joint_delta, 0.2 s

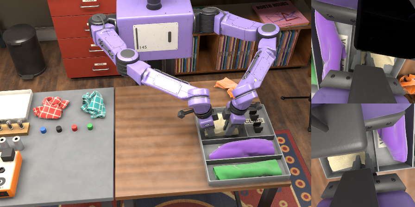R joints 91 -18 87 35 -49 -90 -12, 546 185 36, -1 30 -96, 100 0 -1, 16. L joints 102 52 74 88 -45 -94 -28, 545 254 36, -1 -17 -98, -100 0 1, 16. Torso joints 617. Base. Camera 1461 -80 1177, -69 4 -72, 8 100 -2

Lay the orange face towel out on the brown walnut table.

R506498514493479494499500 L507498505494493506494500 B500500500
